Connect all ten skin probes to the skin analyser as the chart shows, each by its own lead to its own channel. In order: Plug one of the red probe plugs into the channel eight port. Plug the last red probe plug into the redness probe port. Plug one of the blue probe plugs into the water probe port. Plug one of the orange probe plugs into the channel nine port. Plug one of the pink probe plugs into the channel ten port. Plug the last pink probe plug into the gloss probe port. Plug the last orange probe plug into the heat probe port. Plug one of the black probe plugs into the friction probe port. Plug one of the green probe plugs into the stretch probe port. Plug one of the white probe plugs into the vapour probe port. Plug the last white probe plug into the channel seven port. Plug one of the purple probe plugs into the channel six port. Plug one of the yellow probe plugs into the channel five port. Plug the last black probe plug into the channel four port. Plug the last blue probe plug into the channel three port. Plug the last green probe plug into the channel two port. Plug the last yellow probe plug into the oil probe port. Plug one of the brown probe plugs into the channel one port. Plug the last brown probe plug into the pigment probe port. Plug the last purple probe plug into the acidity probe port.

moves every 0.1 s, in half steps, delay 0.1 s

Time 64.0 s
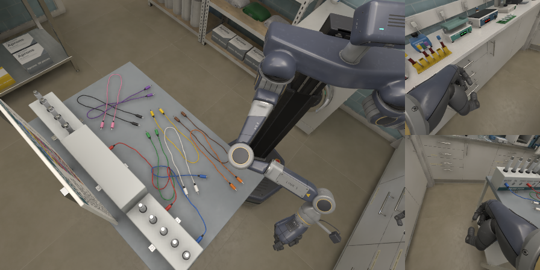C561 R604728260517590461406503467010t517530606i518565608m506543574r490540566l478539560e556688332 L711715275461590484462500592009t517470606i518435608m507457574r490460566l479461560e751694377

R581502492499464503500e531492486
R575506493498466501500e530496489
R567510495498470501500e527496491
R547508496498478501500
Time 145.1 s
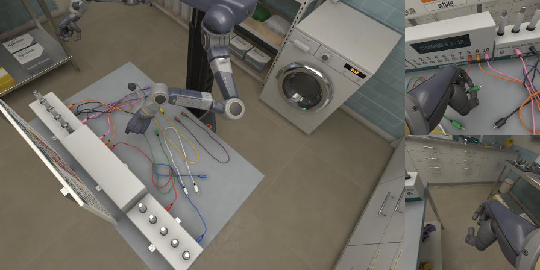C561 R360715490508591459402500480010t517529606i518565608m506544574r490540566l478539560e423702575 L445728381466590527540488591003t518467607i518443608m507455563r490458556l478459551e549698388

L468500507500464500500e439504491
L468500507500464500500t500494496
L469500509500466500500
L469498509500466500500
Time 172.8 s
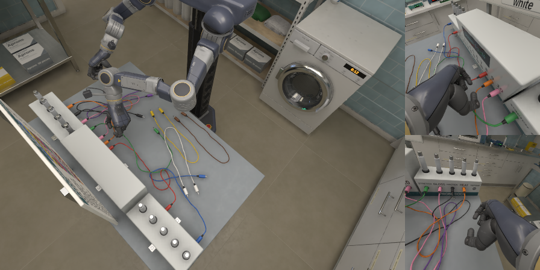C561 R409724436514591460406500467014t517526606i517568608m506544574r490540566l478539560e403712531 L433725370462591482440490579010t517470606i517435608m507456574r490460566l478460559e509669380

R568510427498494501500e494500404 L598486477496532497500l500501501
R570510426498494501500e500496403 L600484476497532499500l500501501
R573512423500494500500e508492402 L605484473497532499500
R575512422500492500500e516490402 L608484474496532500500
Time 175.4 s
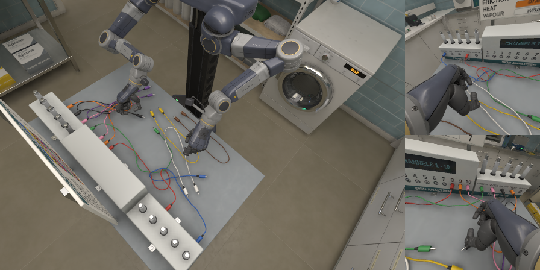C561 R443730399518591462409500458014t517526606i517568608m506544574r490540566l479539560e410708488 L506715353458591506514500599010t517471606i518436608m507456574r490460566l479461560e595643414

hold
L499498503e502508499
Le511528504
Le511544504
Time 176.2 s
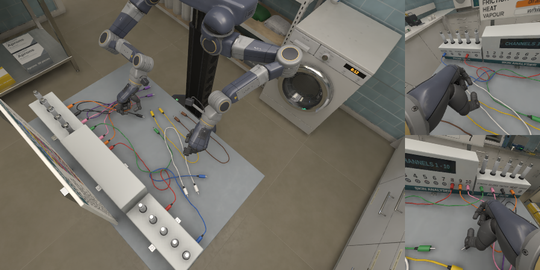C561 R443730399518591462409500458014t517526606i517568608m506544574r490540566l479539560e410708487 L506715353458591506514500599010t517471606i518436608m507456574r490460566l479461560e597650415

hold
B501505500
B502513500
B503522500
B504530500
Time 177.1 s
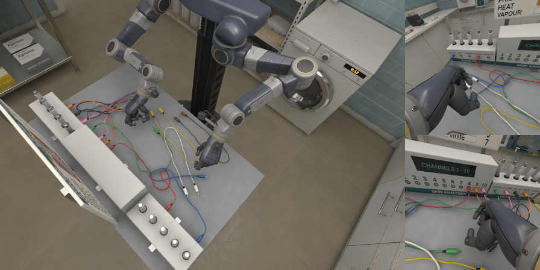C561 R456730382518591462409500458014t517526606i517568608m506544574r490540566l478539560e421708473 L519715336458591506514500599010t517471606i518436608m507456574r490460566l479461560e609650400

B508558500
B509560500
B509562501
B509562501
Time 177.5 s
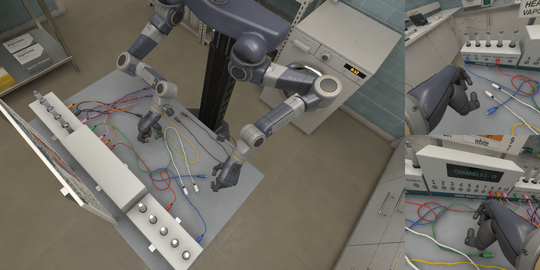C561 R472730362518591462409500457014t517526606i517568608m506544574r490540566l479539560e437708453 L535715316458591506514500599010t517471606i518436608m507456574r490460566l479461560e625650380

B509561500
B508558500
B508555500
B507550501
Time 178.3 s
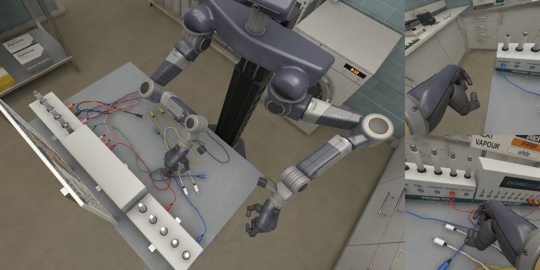C561 R501730326518591462410500457014t517526606i517568608m506544574r490540566l479539560e466708416 L564715280458591506514500599010t517471606i518436608m507456574r490460566l479461560e654650344

B502515500
hold
hold
hold
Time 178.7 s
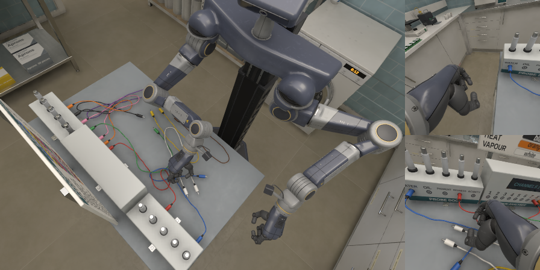C561 R504730322518591462410500457014t517526606i517568608m506544574r490540566l479539560e471708410 L567715276458591506514500599010t517471606i518436608m507456574r490460566l479461560e659650338

hold
hold
hold
hold
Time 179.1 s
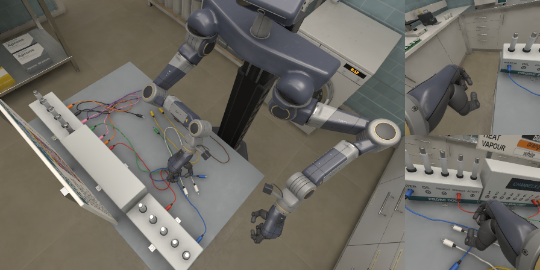C561 R504730322518591462410500457014t517526606i517568608m506544574r490540566l479539560e471708410 L567715276458591506514500599010t517471606i518436608m507456574r490460566l479461560e659650338

hold
hold
R505508497501500497500t500501500i500499499
R512520489502500495500t500504499i500496498m500500499r500500499l500500499
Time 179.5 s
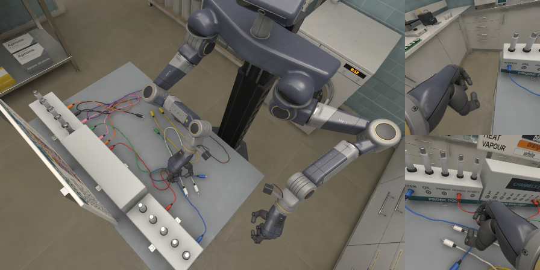C561 R504731321519591462410501457014t517526606i517567608m506544574r490540566l479539560e471708410 L567715276458591506514500599010t517471606i518436608m507456574r490460566l479461560e659650338

R522534482504500491500t500503500i500497500m499500500r500500501l501500500
R527546477505500488500t500503499i500497499m500500499r500501500
R523546479504500489500t501507498i501494498m500500497r500501498l500501498
R513540487501502493500t500499500i500499500m500500501r499500500l500501500
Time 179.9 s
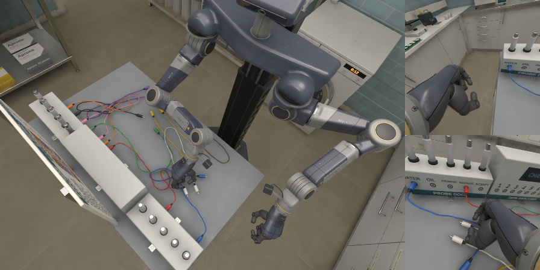C561 R509739317525591465410508457009t517530606i518564607m506543573r490541566l479539559e474709408 L567715276458591506514500599010t517471606i518436608m507456574r490460566l479461560e659650338

R501530493t501503499i501496499m500500499r500500499l500500499e504502498
R494522496500500500500t500497502i500502502m500500502r500499501l500500501
R490518498r500500501l500499501
R494516501
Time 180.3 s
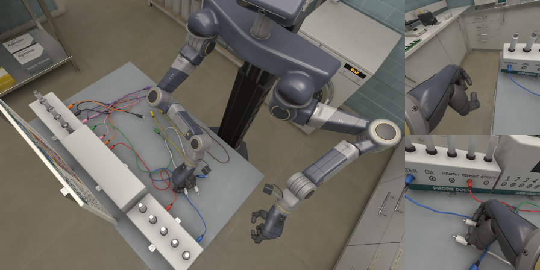C561 R509746315526590466410510458007t518531606i518563607m506543573r490540565l478539559e476711408 L567715276458591506514500599010t517471606i518436608m507456574r490460566l479461560e659650338

R496512500i499501500
R496508502
R499506503
hold
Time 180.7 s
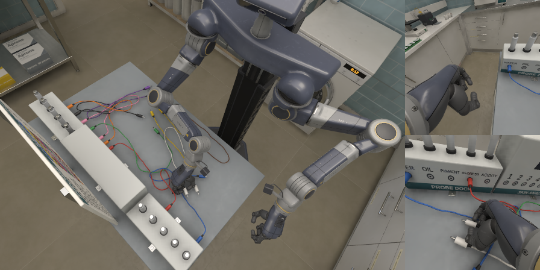C561 R508748314526590465410510458008t518530607i518562606m506543574r490540566l478539560e476711408 L567715276458591506514500599010t517471606i518436608m507456574r490460566l479461560e659650338

Ri499502502
hold
Rt500504500i500498502
Rt500505500i500497502
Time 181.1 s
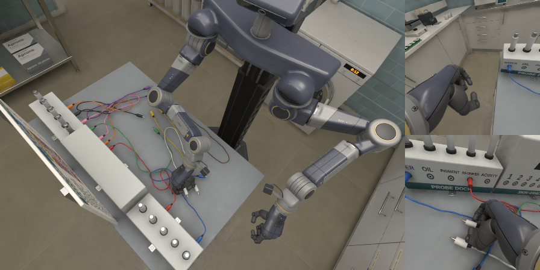C561 R508748314526590465410509458007t518531607i518562607m506543574r490540566l478539560e476711408 L567715276458591506514500599010t517471606i518436608m507456574r490460566l479461560e658650338

hold
Rt500503500i500496501
Rt500500499i500498500
R502504504t500505497i501494497m500500498r500500498l501501498
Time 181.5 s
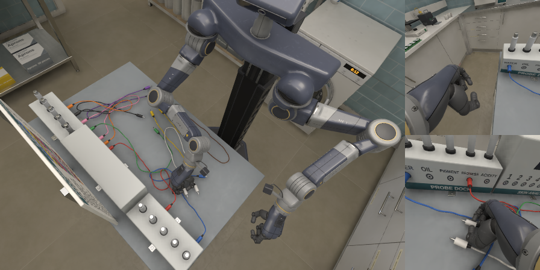C561 R508748314526590465410509458002t518534607i518559608m506543574r490540566l478539560e476711409 L567715276458591506514500599010t517471606i518436608m507456574r490460566l479461560e658650338

Rt501511494i502489494m500500497r500500497
Rt501512494i502488494m500500497l501500497
Rm500500497r500500497l501500497
R503496505m500500497r500500497
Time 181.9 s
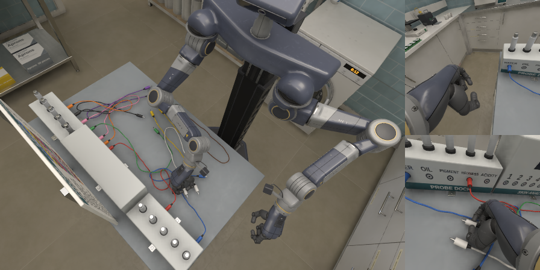C561 R508748314526590465410510458001t518535606i518558607m506543571r490540563l479539557e476711409 L567715276458591506514500599010t517471606i518436608m507456574r490460566l479461560e659650338

R503484505t501512494m500500497l500500498
R496462511499502498500m500500497r500500497l500500498
R491440518499506498500t501509495i502491495m500500497l500500498
R483420529500512500500t500506497i501494497m500500497r500501497l500501498e484478490
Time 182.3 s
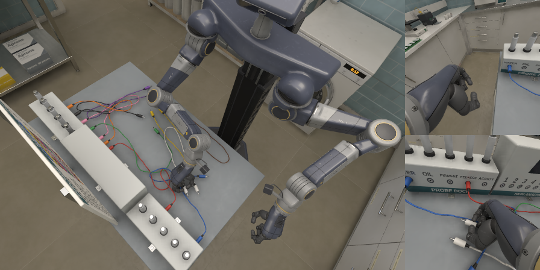C561 R507740316526590465409510460001t518535606i518558608m506543566r490540559l479540554e475710408 L567715276458591506514500599010t517471606i518436608m507456574r490460566l479461560e659650338

R478408536500514500500i501493497m500500497l500501498e480470488
R473408540502516499500t501508496i502492496m500501498r500501498e481472489
R469414540502516499500t501509495i502491495r500501498l500501499e482474491
R457418544500516500500t501510495i502490494m500501499l500501499e477476498
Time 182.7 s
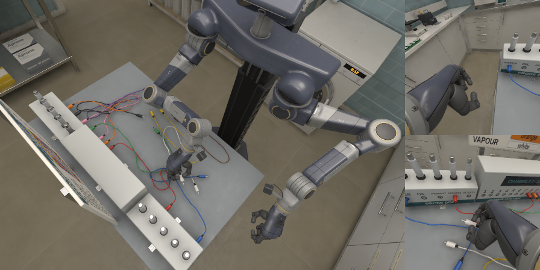C561 R501721324522590462405511471002t518535606i519558608m506544564r490541557l478541552e471705406 L567715276458591506514500599010t517471606i518436608m507456574r490460566l479461560e659650338

R447422550500516500500t501511494i502489493m500501499r500501499e472478507
R438428554502516499500t501513493i502488492r500502499e471478513
R433430554502518499500e469474514
R431430555500518500500e446444523
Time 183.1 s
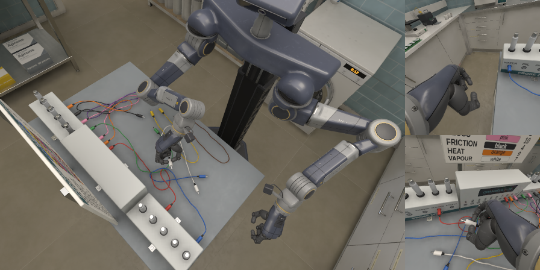C561 R488705335517590460402511483002t518535606i518558608m506545563r490543556l478542551e464700409 L567715276458591506514500599010t517471606i518436608m507456574r490460566l479461560e659650338

R431432555500516500500i502488493e422408540
R431436558502516499500e422398553
R430444560502516499500e440412562
R427460564500518500500t501511494i502489494e450428579
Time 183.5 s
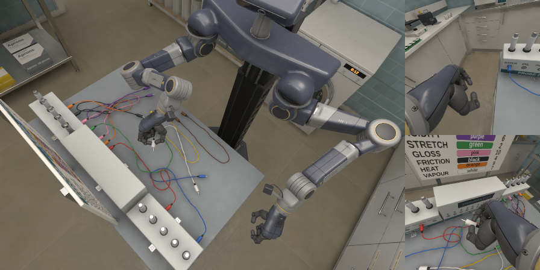C561 R475693345513590458401512494002t518535606i518558608m506545563r490543556l478542551e452685416 L567715276458591506514500599010t517471606i518436608m507456574r490460566l479461560e659650338

R424478568500518500500t501507497i502493496e459436595
R420490572502516499500t500505497i501494497e466442614
R419496575502516499500e477440624
R422498571499516498500e494436620
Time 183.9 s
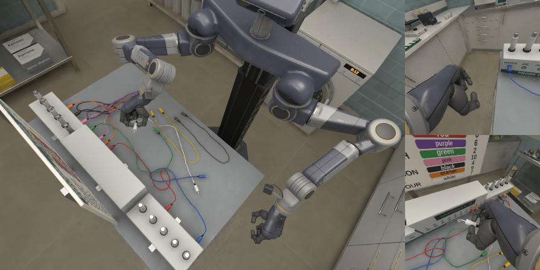C561 R455689361507590457401512508002t518535606i518558608m506545563r490543556l478542551e442667444 L567715276458591506514500599010t517471606i518436608m507456574r490460566l479461560e659650338

R425498569499516498500e504444610
R423500570500516500500t501507497e515470596 L501500502
R422500571500516500500e519498587
R421498574500516500500e523510580
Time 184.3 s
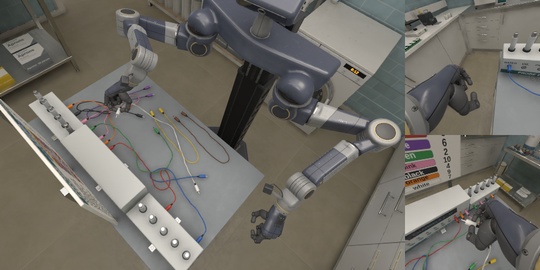C561 R438689376502590456403513520002t518535606i518558608m506545563r490543556l478542551e444660466 L567715276458591506514500599010t517471606i518436608m507456574r490460566l479461560e659650338

R419498575500516500500t501506498e525514572
R419498575500518500500e526514565
R420500572500518500500e525512554
R423508570500516500500e525512545
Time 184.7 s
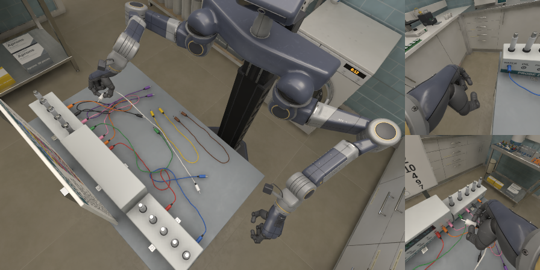C561 R420689392497590456406513532002t518535607i518558608m506545563r490543556l478542551e450663481 L567715276458591506514500599010t517471606i518436608m507456574r490460566l479461560e658650338

R424520568501516502500e523524536
R429538563501518502500e520540526
R435556558500518500500t500506497e520546521
R438566554500518500500t500507496i501493496e519538520
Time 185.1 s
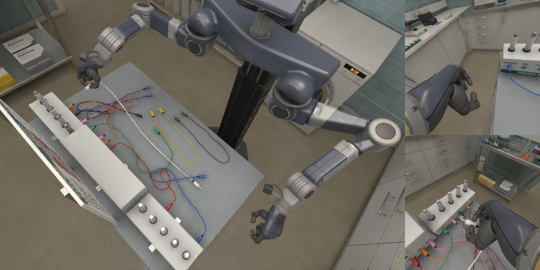C561 R404697406492590457411513544002t518535607i518558608m506545563r490543556l478542551e455670488 L567715276458591506514500599010t517471606i518436608m507456574r490460566l479461560e658650338

R438568554500518500500t501508495i502492495
R439570553500516500500t501510495i502490495
R439570553498516501500t501511494i502489494e514534506
R441566548499518503500t501512494i502488493e509526500
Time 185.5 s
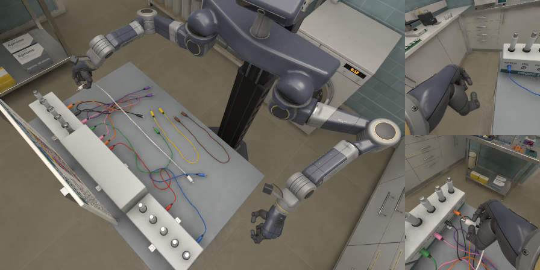C561 R390713417487590458417514555002t518535606i518558608m506545563r490543556l478542551e459678490 L567715276458591506514500599010t517471606i518436608m507456574r490460566l479461560e658650338

R440562541501516502500t501513493e502524490
R434564529500516500500e490522476
R430564517500516500500e481520463
R439560504500512500500e479518459
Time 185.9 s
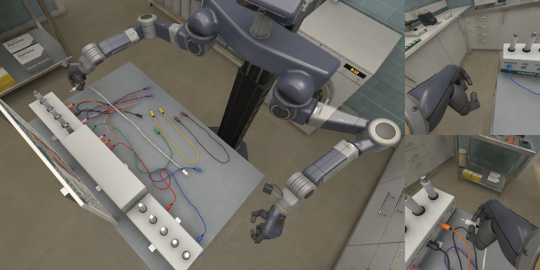C561 R375727424483590460425514564002t518535606i518558608m506545563r490543556l478542551e457683486 L567715276458591506514500599010t517471606i518436608m507456574r490460566l479461560e658650338

R455552496501510502500e483516462
R477536494e489512474
R492520493
Rt500511494i502489494
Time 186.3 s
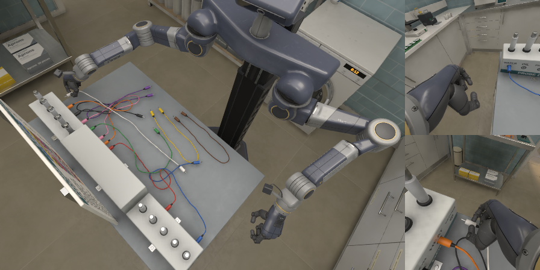C561 R368736423481590461427514567002t518535606i518558608m506545563r490543556l478542551e455686480 L567715276458591506514500599010t517471606i518436608m507456574r490460566l479461560e658650338

Rt500507497i501493496
Rt500506497i501494497
hold
hold
hold
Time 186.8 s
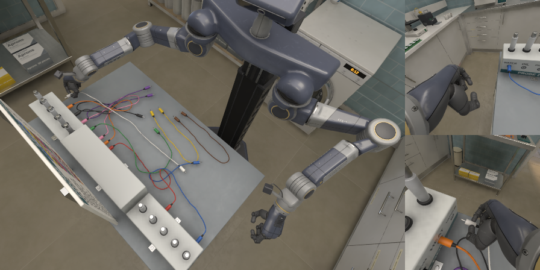C561 R368736423480590461427514568002t518535606i518558608m506545563r490543556l478542551e455686480 L567715276458591506514500599010t517471606i518436608m507456574r490460566l479461560e658650338

R502498499
R504498498
hold
hold
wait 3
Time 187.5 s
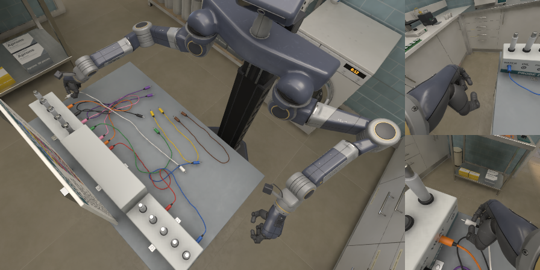C561 R368736422480590461427514568002t518535606i518558608m506545563r490543556l478542551e455686480 L567715276458591506514500599010t517471606i518436608m507456574r490460566l479461560e658650338

R493498495499494498500
R487498488499490498500
R486498485
R487498487
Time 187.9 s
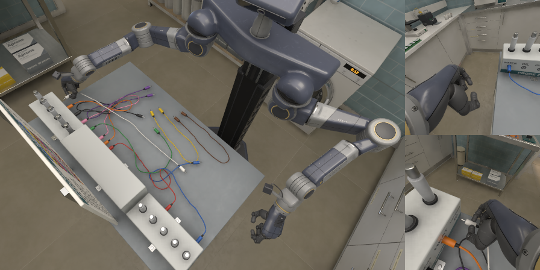C561 R366736420483590460425515564002t518535606i518558608m506545563r490543556l478542551e454686478 L567715276458591506514500599010t517471606i518436608m507456574r490460566l479461560e658650338

R489498488
R491498491
R492498493
R495498494500504500500
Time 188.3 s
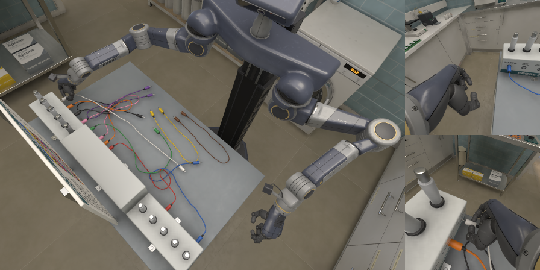C561 R364736418483590460425515564002t517535606i518558608m506545563r490543556l478542551e452685474 L567715276458591506514500599010t517471606i518436608m507456574r490460566l479461560e658650338

Ri501493496
Rt501508496i502492495
Rt502509496i502491495
Rt502510495i502490494
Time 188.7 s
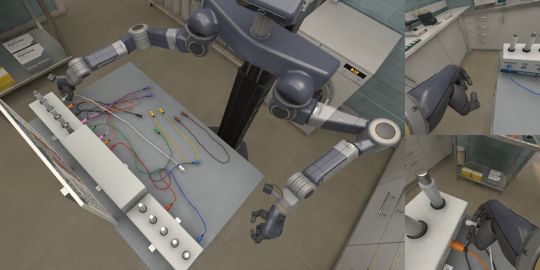C561 R363736417482590460426515566002t517535606i519558608m506545563r490543556l478542551e451685473 L567715276458591506514500599010t517471606i518436608m507456574r490460566l479461560e658650338

Rt502512494i502489493
R499498498t503515492i503486491
R497498495499504503500t503520488i504481487
R494498492499510503500t504521487i505480486
